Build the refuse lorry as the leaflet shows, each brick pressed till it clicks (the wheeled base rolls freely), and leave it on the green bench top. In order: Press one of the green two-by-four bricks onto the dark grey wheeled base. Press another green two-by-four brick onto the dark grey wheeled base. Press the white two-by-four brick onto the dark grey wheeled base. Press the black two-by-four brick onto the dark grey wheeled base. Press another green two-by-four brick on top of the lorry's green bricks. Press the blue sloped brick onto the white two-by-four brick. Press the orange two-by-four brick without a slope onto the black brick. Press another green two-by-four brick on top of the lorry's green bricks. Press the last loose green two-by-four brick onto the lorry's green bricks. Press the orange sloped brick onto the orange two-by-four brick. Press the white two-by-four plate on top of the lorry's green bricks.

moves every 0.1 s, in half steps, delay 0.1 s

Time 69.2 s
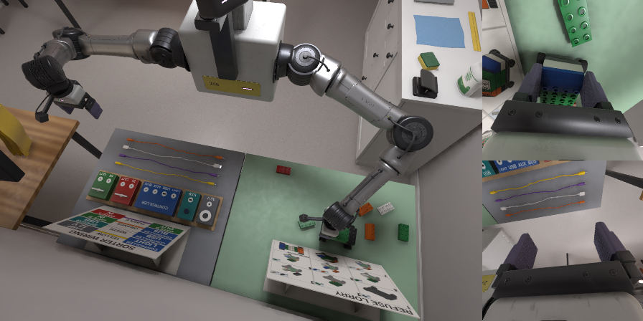C565 R359674380501600500403501524094e334663450 L567765299500600500531500595063e614676350

hold
hold
hold
hold
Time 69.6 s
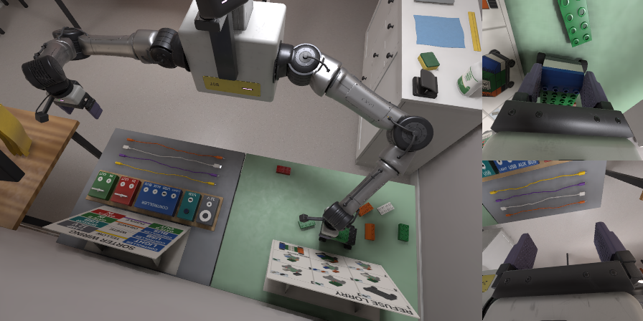C565 R359674380501600500403501524094e334663450 L567765299500600500531500595063e614677350

L499510504502500501518
L500502503502500501522
L500500500
hold
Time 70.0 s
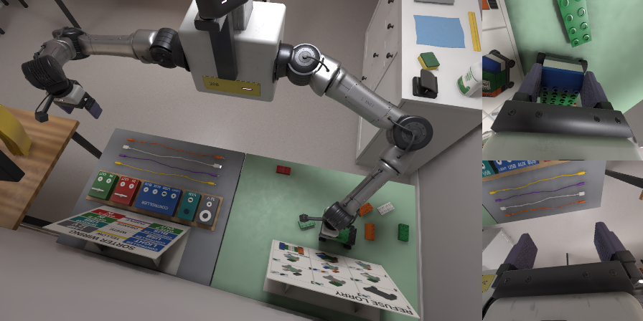C565 R358674380500600500403500524094e334663450 L567765299500600500531500595063e614677351

hold
hold
hold
L500498500
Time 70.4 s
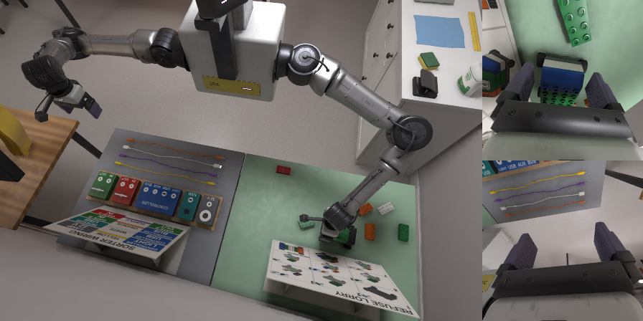C565 R359674380500600500403500524094e334663450 L567765299500600500531500595085e614676350

L502480501
L506458502500502500486
L531444512500516500500
L561444523500532500500
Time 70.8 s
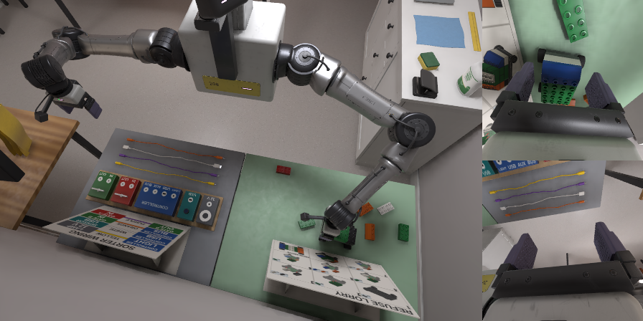C565 R358674380500600500403500524094e334663450 L569758300500600500535500594085e617673354

L588466537500542500500
L601490543500546500500
L607510545500546500500
L607520542500546500500
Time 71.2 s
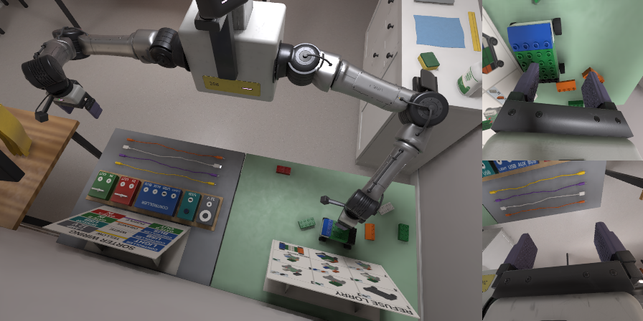C565 R359674380501600500403501524094e334663450 L588754308500600500562500579071e626668369

L604526543500546500500
L600530542500544500500
L582534535500540500500
L562538525500532500500
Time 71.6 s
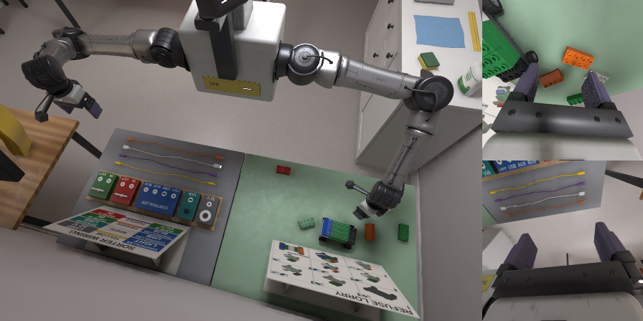C565 R359674380501600500403501524094e334663450 L608760316500600500583500556071e630666378

L534536512500518500500
L513532506
L500518500
hold
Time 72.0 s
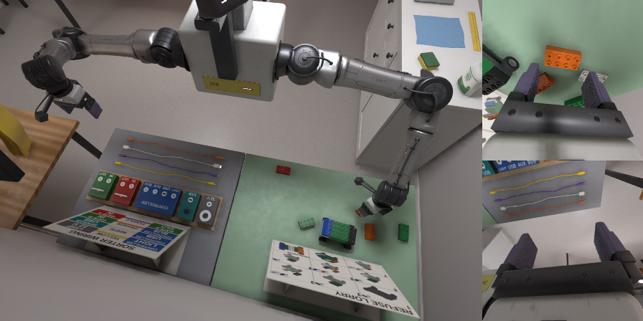C565 R359674380500600500403500524094e334663450 L613766318499600500587500549071e630667378

L500500500
hold
L500502500500502500514
L497516500
L497532500
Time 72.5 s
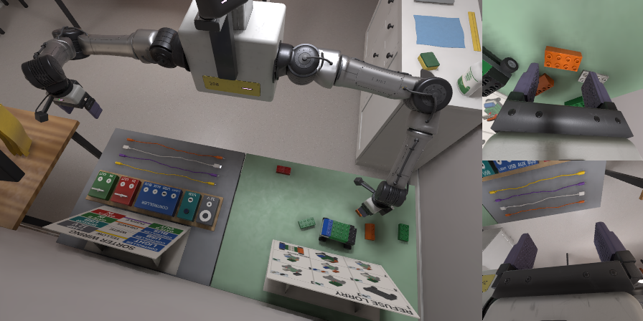C565 R359674380500600500403500524094e334663450 L613767318500600500587500549071e630667378

L497544500
L498546499500500500476
L500540500
L500526500e492506481
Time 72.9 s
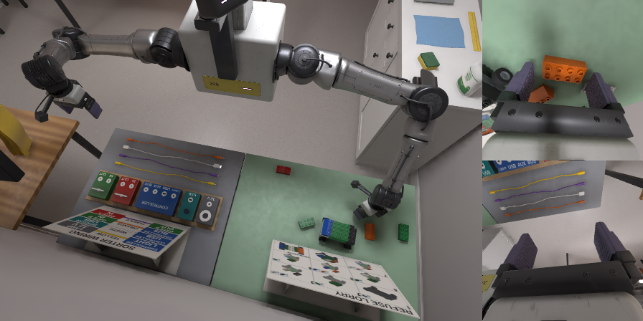C565 R359674380500600500403500524094e334663450 L612776318499600500587500549082e628671372

L500512500
hold
L502502501
L502502501501500498490
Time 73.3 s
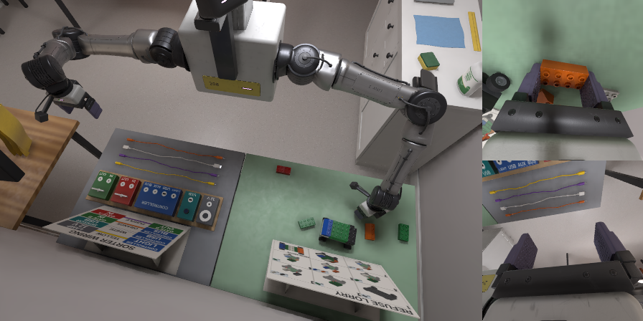C565 R359674380500600500403500524094e334663450 L612778317499600500587501549063e627671371

L502502501501500498490
L499502502500500500490
hold
hold
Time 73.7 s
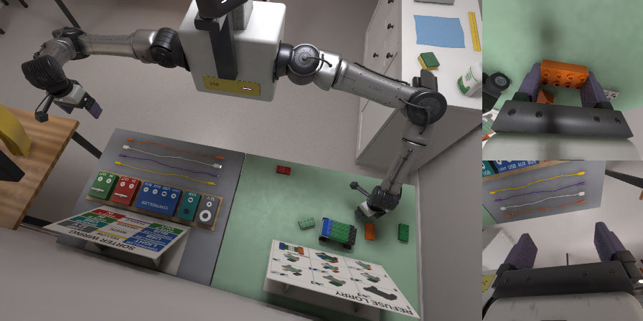C565 R359674380500600500403500524094e334663450 L612778317499600500587501549063e627671371

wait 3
L500480500
L498456499501498498500
L489430488498482499500
L474418474500462500500
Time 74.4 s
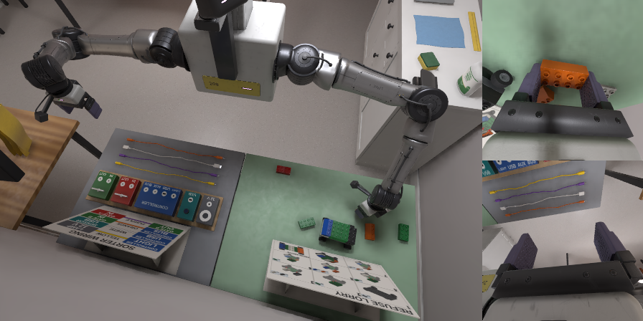C565 R359674380500600500403500524094e334663450 L612772317500600500587500550063e629668375

L455422454500448500500
L438436437500444500500
L432454422500444500500
L437466416500446500500
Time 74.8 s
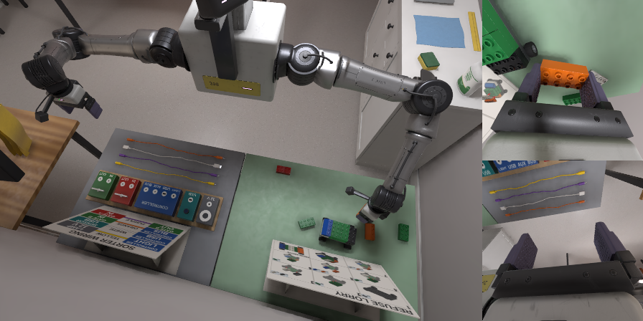C565 R359674380500600500403500524094e334663450 L602757308500600500564500577063e627668370

L453482418500452500500
L467494430500462500500
L482510455500474500500e474508456
L492518478500484500500e483504471
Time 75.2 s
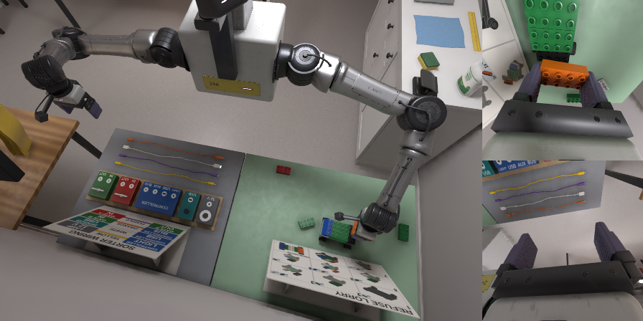C565 R359674380500600500403500524094e334663450 L593754292500600500537500593063e621671358

L499518494
L500512500
L500506500
hold
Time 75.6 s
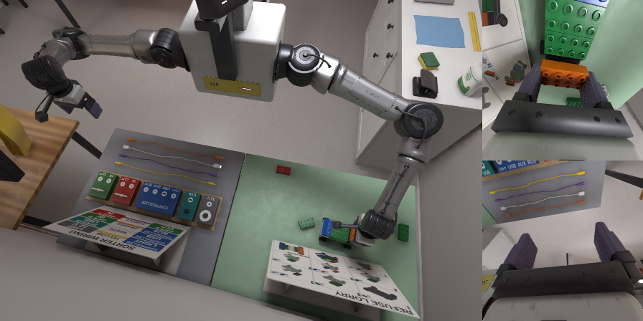C565 R359674380500600500403500524094e334663450 L593757291500600500532500595063e619671357

hold
hold
L502508501500498500500
L502516501
L499522502
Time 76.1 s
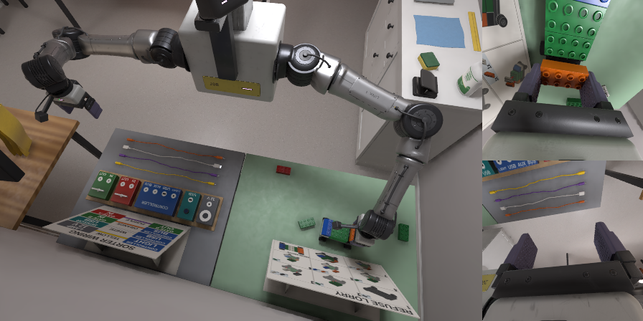C565 R359674380500600500403500524094e334663450 L593758291500600500531500595063e619672356

L497522500
L497520500
L500516500
L500512500
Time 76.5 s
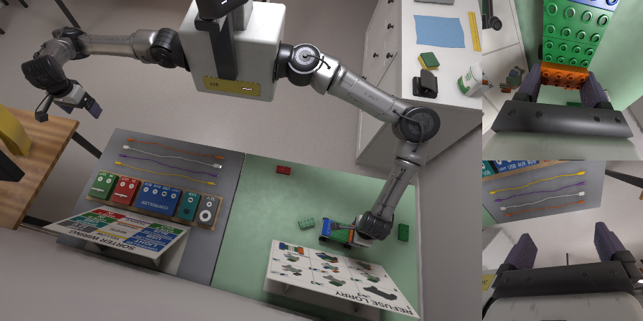C565 R359674380500600500403500524094e334663450 L592762291500600500531500595063e618673355

L500510500
L499512502
L497514503
L498520506
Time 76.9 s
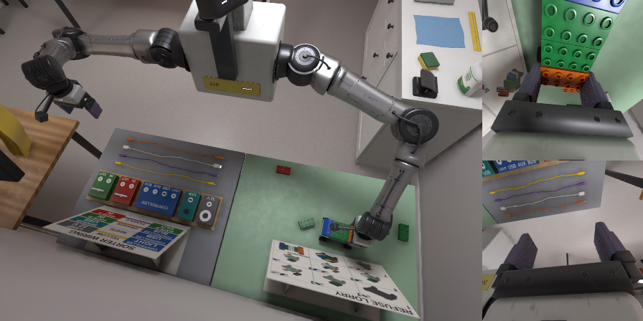C565 R359674380500600500403500524094e334663450 L592764291500600500531500595063e618674355

L495524509500500500500
L495524509
hold
hold
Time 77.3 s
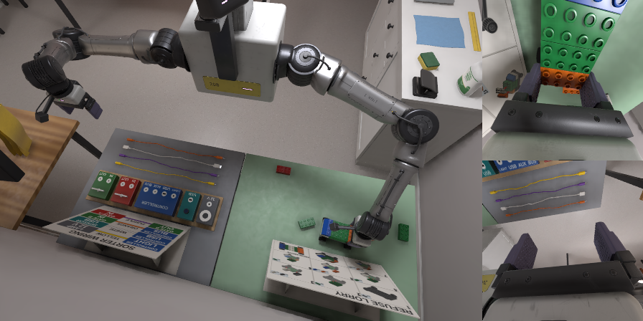C565 R359674380501600500403501524094e334663450 L592765291499600500531501595063e618674355

L497520507
hold
L498514506501500498518
L500506503
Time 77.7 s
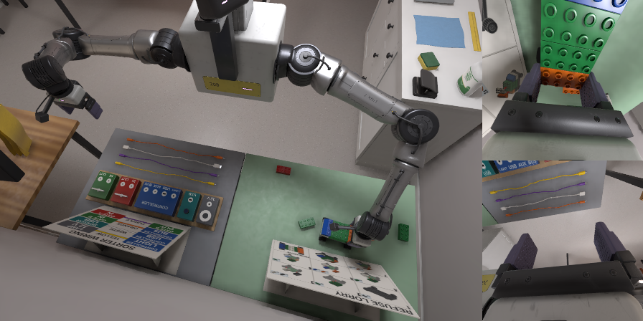C565 R359674380501600500403501524094e334663450 L592765291500600500531501595063e618674355

L502502501501500498522
L501496498
hold
hold
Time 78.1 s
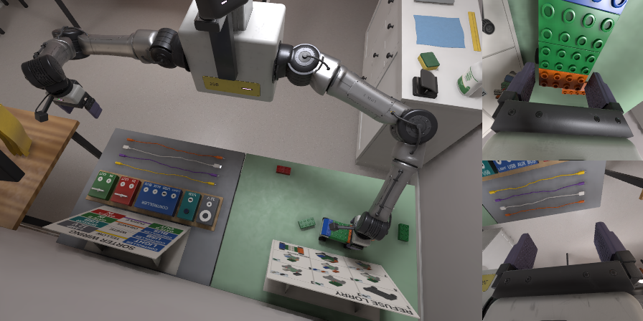C565 R359674380500600500403500524094e334663450 L592765291500600500531500595085e618674355

L500490500
L500470500
L524456496
L559460494500498500500
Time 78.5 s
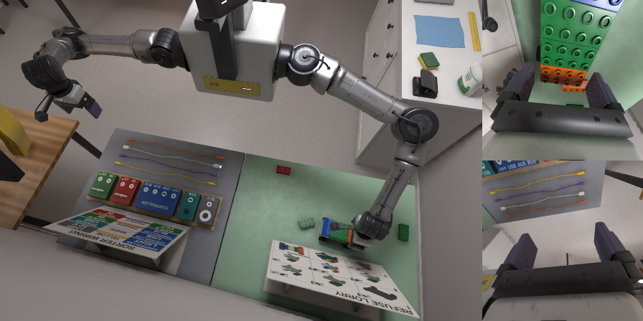C565 R358674380500600500403500524094e334663450 L592761291500600500531500595085e619672356

L592478494
L608496500500498500500
L614510505
L615516510500498500500
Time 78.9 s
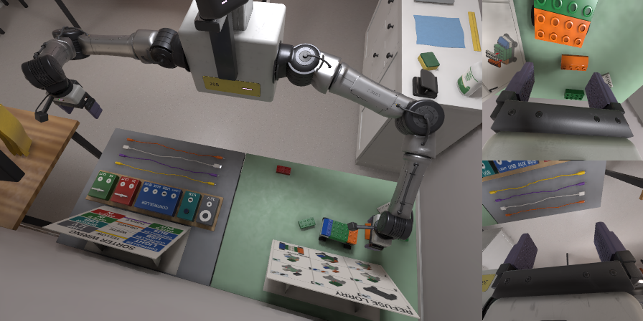C565 R359674380500600500403500524094e334663450 L611758290500600500530500595085e622672361

L614518515e502500504
L611518515e498504499
L601520512498498499500
L584522514
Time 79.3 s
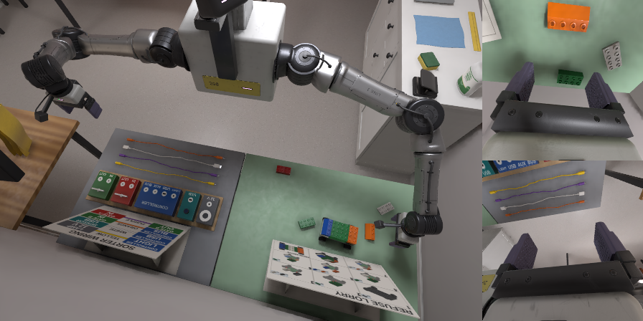C565 R359674380500600500403500524094e334663450 L634761293500600500529500596085e622673361

L559522509
L535524505
L513520500
hold
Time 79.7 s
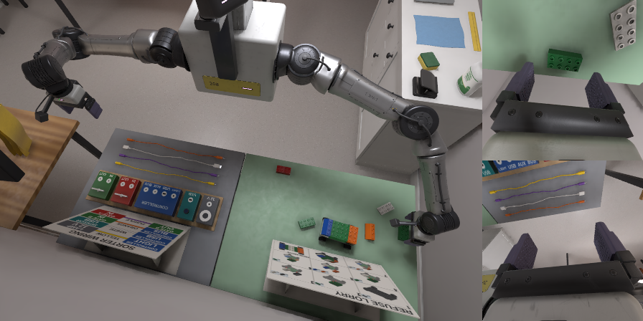C565 R359674380500600500403500524094e334663450 L645766294500600500529500596085e620677359

hold
hold
L500516503500498500500
L499532504
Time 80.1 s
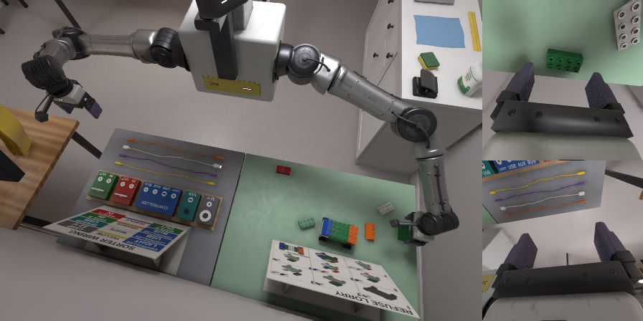C565 R359674380500600500403500524094e334663450 L645767294500600500528500596085e620678359

L496546505
L497546503500500500466
L500540500
L502526501
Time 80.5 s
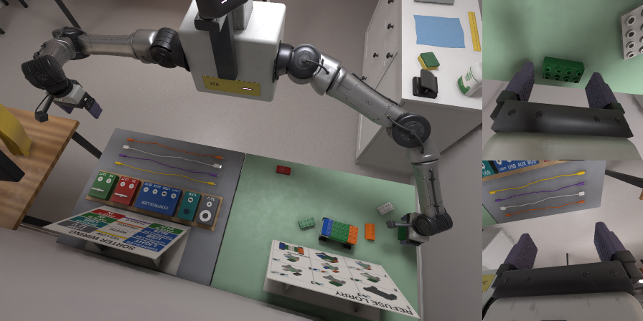C565 R359674380500600500403500524094e334663450 L645774295500600500528500596085e617682357

L500514500
hold
hold
L500498500500500500460
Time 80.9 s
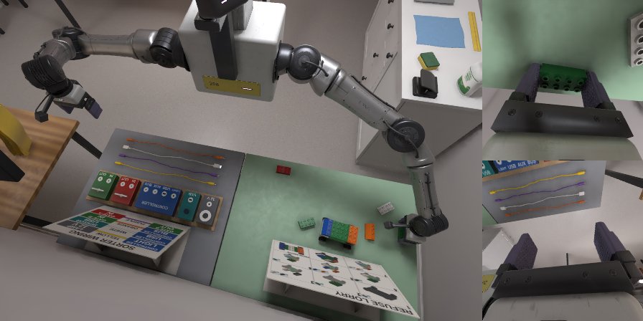C565 R359674380500600500403500524094e334663450 L645778295500600500528500596063e615685355

L500498500500500500490
L500500500500500500490
L500500500500500500490
hold
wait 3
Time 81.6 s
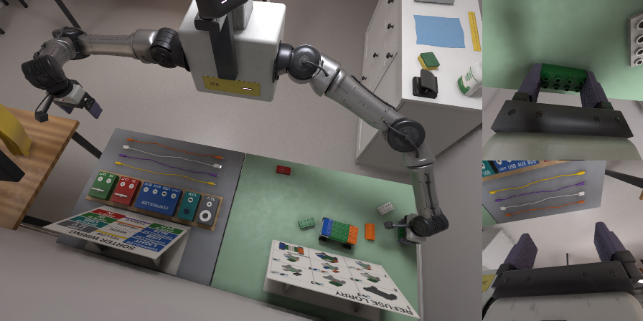C565 R359674380500600500403500524094e334663450 L645778295500600500528500596063e616685355

L500480500
L496458499500496500500
L478438498500478500500
L454432496500458500500
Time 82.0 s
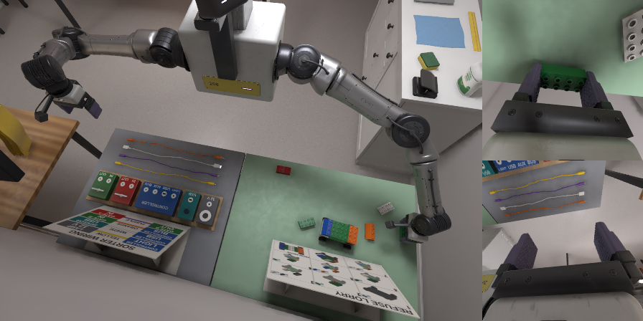C565 R359674380500600500403500524094e334663450 L643771295500600500522500598063e619679359

L427438495500442500500
L410450494502436501500
L400462494502436501500e510474510
L395468493502436501500e503478503
